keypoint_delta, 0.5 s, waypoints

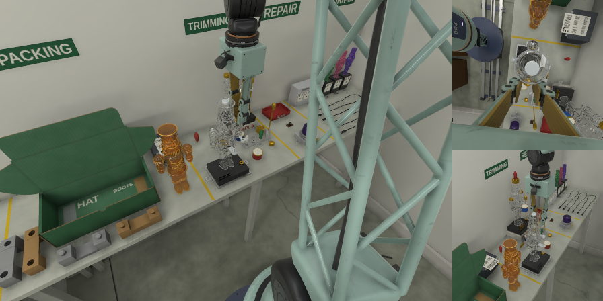R 43 463 625, 0 100 0, -50 0 86, 30. Camera 1486, 0 72 70, 100 0 0

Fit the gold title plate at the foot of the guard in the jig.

R500484500503500495498500506
